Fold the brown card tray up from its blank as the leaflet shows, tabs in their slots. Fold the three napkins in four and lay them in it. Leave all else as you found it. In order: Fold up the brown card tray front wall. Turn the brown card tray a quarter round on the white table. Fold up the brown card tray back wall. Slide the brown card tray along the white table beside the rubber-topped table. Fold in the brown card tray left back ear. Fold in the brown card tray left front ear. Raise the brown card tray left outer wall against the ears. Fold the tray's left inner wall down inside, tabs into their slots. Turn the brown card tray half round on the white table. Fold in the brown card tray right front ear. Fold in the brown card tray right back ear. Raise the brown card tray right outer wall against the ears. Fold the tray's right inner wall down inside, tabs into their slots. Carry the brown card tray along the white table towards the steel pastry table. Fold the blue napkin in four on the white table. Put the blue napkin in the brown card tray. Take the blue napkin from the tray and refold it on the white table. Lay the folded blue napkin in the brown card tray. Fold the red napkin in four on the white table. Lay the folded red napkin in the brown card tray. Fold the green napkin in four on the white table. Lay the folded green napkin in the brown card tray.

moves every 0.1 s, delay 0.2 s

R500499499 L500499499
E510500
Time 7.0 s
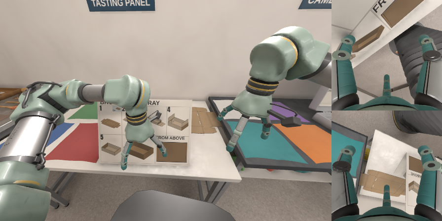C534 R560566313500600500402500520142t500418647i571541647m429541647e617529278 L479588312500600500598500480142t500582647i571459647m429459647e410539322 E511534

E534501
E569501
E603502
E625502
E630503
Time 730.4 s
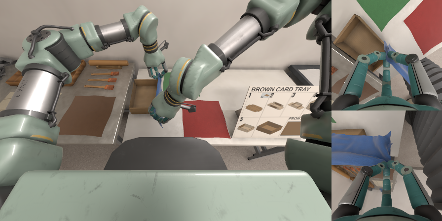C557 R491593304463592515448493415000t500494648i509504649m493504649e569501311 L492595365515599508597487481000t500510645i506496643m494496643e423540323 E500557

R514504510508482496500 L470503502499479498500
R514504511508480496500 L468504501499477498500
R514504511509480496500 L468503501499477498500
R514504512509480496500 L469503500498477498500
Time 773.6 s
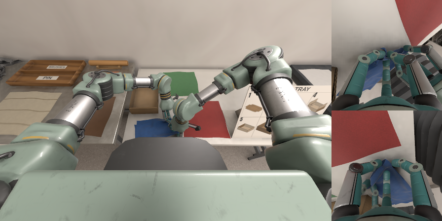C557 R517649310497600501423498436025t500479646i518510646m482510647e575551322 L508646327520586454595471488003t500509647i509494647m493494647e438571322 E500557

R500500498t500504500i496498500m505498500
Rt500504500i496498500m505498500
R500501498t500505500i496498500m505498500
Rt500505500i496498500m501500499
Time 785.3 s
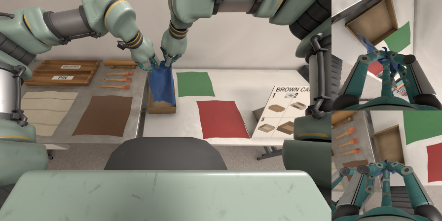C557 R504570361485591538568537437002t500491646i505505647m490504645e579514315 L487575359529588538486465592003t500509647i509494647m493494647e403530314 E500557

R498504535504500500500 L497503536504499500500
R498504534504500500500 L497503535504499500500
R499503533504501500500 L498502535504499500500
R499503533504501500500 L498503535504499500500
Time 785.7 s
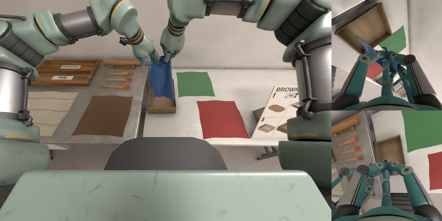C557 R503572373485590541568540438002t500491646i505505647m490504645e576518317 L486576371529586541485461591003t500509647i509494647m493494647e405532315 E500557

R499504533504501500500 L498503534504499500500
R499506532505501500500 L498505533504499500500
R499509530 L498508531
R499512528504501500500 L498512529503499500500
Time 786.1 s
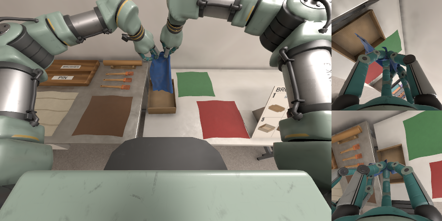C557 R503574384486588545567542439002t500491646i505505647m490504645e572523320 L485578383528585545484458589003t500509647i509495647m493494647e409534317 E500557

R499515526504500500500 L499514527504499500500
R499516525504500500500 L499516525
R500517524504500500500 L499517524504499500500
R499517523503501500500 L499517524503499500500
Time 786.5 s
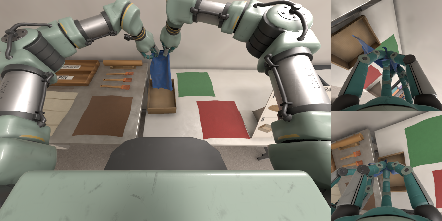C557 R503578394486586549567544440002t500491646i505505647m490504645e567528322 L485582393528583548483455588003t500509647i509495647m493494647e413538319 E500557

R500518523504501500500 L498517524504499500500
R499517522 L499515523
R500512515 L499511515503499500500
hold
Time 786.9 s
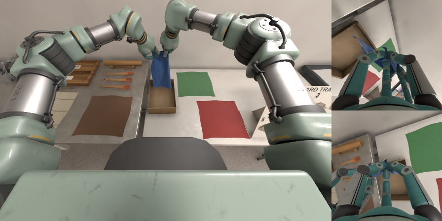C557 R502584403486584552566547441002t500491646i505505647m490504645e563534323 L484588401528581551482452586003t500509647i509495647m493494647e417543321 E500557

hold
hold
R502498498501500500500
hold
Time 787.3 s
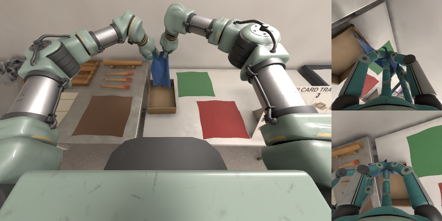C557 R502587406486584553566547442002t500491646i505505647m490504645e560538324 L484590404527580553482451585003t500509647i509495647m493494647e419545322 E500557

R501499499
hold
L500499499
hold
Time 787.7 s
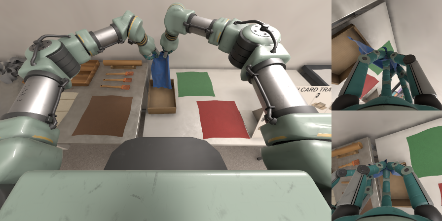C557 R502587406486584553566548442002t500491646i505505647m490504645e560538324 L484590405527580553482450585003t500509647i509495647m493494647e419545322 E500557

hold
hold
hold
hold
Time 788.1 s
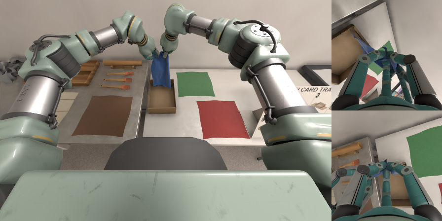C557 R502587406486584553566548442002t500491646i505505647m490504645e560538324 L484591405527580553482450585003t500509647i509495647m493494647e419545322 E500557

hold
hold
hold
hold
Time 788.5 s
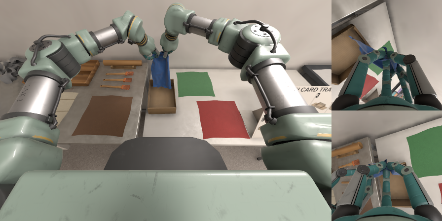C557 R502587406486584553566548442002t500491646i505505647m490504645e560538324 L484591405527580553482450585003t500509647i509495647m493494647e419545322 E500557

hold
hold
hold
hold
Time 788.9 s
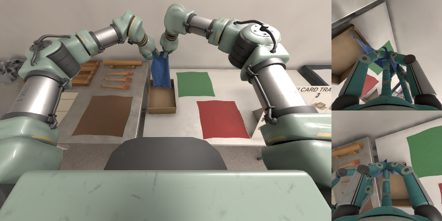C557 R502587406486584553566548442002t500491646i505505647m490504645e560538324 L484591405527580553482450585003t500509647i509495647m493494647e419545322 E500557

hold
hold
hold
hold
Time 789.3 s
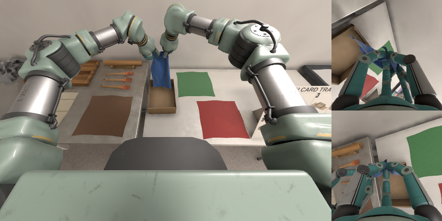C557 R502587406486584553566548442002t500491646i505505647m490504645e560538324 L484591405527580553482450585003t500509647i509495647m493494647e419545322 E500557

hold
hold
R501499498
R501502501500499500500 L500501500499499500500
R500505505500498499500 L500505503499498499500
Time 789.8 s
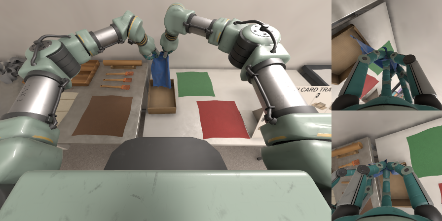C557 R502587406486584553566548442002t500491646i505505647m490504645e560538324 L484591405527580553482450585003t500509647i509495647m493494647e419545322 E500557

R499508508501497499500 L500508505499497499500
R499509509501497498500 L500509506499496498500
R499510508501497498500 L499509505499496498500
R499510506501497498500 L500509503499497498500
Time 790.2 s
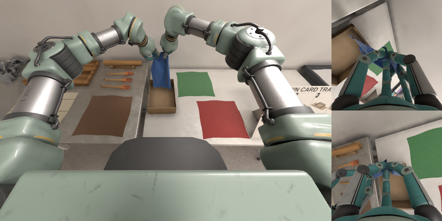C557 R502589408486584553568547444002t500491646i505505647m490504645e558539324 L484593406527581552479452585003t500509647i509495647m493494647e420546322 E500557

R499511503499497499500 L500510501497499499500
R500511500497498499500 L500511498496500499500
R500511497495498500500 L500512496495501500500
R501513495494499500500 L500512494495501500500
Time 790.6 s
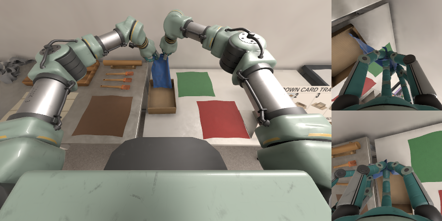C557 R501593411486584552571546446002t500491646i505505647m490504645e555542325 L484596408527581551476454586003t500509647i509495647m493494647e422549322 E500557

R501513493494498500500 L500512493494502500500
R501513491494498500500 L500513492494502500500
R501513490495498500500 L501513491494502500500
R502514489494498499500 L501513490494502500500
